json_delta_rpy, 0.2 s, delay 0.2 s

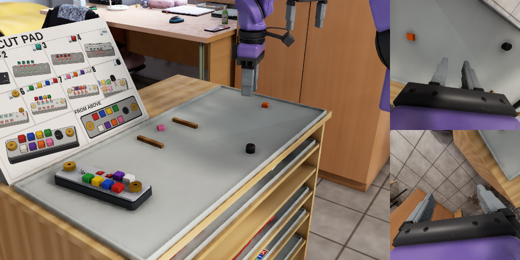R 501 -240 208, 0 0 -100, 50 87 0, 94. L 462 116 104, 0 1 -100, -34 94 1, 33. Base. Camera -89 970 469, 59 -68 -43, -76 -65 -1

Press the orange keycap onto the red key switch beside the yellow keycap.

{"left": {"position": {"x": 6.5, "y": -38.2, "z": -18.5}}}
